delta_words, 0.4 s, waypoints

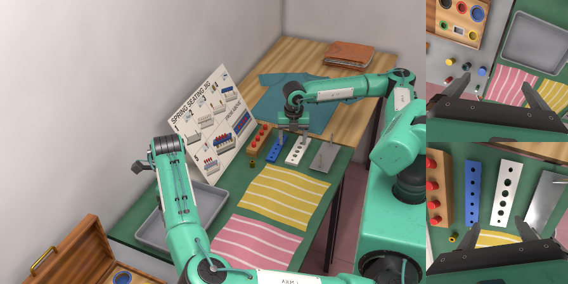R 226 1119 1399, 1 100 -1, 99 -1 -10, 74. L -158 941 908, 0 100 0, 33 0 94, 110. Base. Camera 1200, -4 62 78, 100 6 0

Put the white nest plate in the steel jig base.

R right 30 down 44 away 34 tipaway 1 cw 21 L right 0 tipaway 0 B500500500
